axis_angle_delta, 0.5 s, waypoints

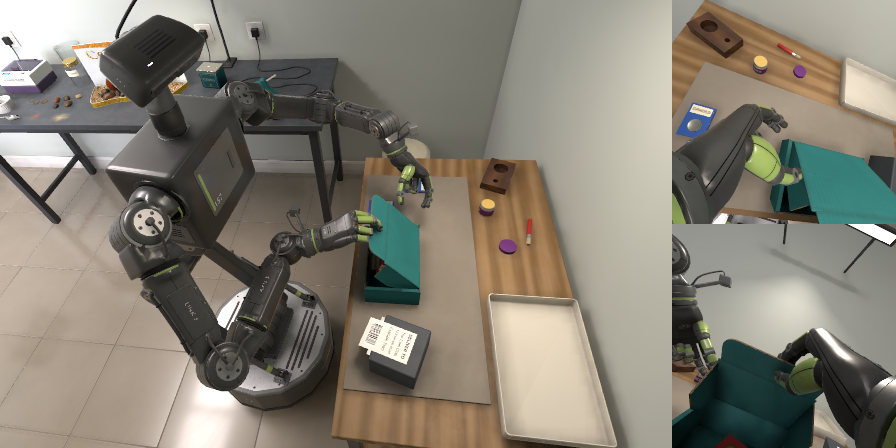R 462 25 1007, 77 43 -47, 49 8 87, 0, tips 16 38 124, 24 53 125, 6 52 124, -10 41 58, -21 40 53. L 532 186 942, 9 -78 -62, -74 -47 49, 70, tips 15 -4 124, 23 -89 125, 6 -89 125, -10 -40 66, -21 -39 60. Base. Camera 607 -579 1764, -24 60 -76, 96 27 -9

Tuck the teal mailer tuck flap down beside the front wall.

right position: 0.0 -0.1 -0.1; rotation: 0.10 -0.99 0.08 2.8; gripper: 0.1; thumb: 0.0 0.8 -0.3; index: -0.1 -0.7 -0.2; middle: -0.1 -0.4 -0.1; ring: -0.1 0.2 -0.2; little: 0.0 0.2 -0.2
left position: 3.6 -8.7 -1.3; rotation: -0.11 0.65 -0.75 29.9; gripper: 7.0; thumb: 0.0 0.0 0.0; index: 0.0 0.1 0.0; ring: 0.0 0.0 -0.1; little: 0.0 0.0 0.0
base: 0.0 0.0 0.0
